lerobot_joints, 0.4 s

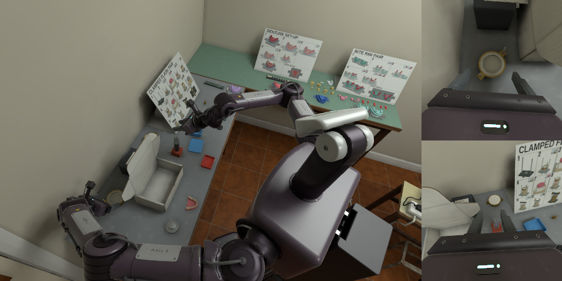R joints 81 50 -85 111 -48 -39 -60, 614 -121 251, 75 18 -64, 23 -97 0, 39. L joints 87 39 -129 51 -23 46 -123, 645 292 69, 18 -55 -82, -95 -31 0, 95. Torso joints 773. Base. Camera 101 367 1039, 35 -52 -78, -77 -64 8
{"right_j1.pos": 81.1, "right_j2.pos": 50.0, "right_j3.pos": -85.0, "right_j4.pos": 110.7, "right_j5.pos": -48.2, "right_j6.pos": -38.8, "right_j7.pos": -60.1, "right_grip.pos": 36, "left_j1.pos": 86.8, "left_j2.pos": 38.8, "left_j3.pos": -129.0, "left_j4.pos": 51.1, "left_j5.pos": -23.0, "left_j6.pos": 46.5, "left_j7.pos": -122.8, "left_grip.pos": 86, "t1.pos": 773.4, "forward.pos": 0.0, "left.pos": 0.0, "turn_left.pos": 0.0}

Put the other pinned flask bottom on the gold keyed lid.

{"right_j1.pos": 81.1, "right_j2.pos": 50.0, "right_j3.pos": -85.0, "right_j4.pos": 110.7, "right_j5.pos": -48.2, "right_j6.pos": -38.8, "right_j7.pos": -60.1, "right_grip.pos": 36, "left_j1.pos": 82.1, "left_j2.pos": 34.4, "left_j3.pos": -127.9, "left_j4.pos": 45.7, "left_j5.pos": -20.8, "left_j6.pos": 46.8, "left_j7.pos": -121.9, "left_grip.pos": 86, "t1.pos": 773.4, "forward.pos": 0.1, "left.pos": -0.2, "turn_left.pos": 0.0}
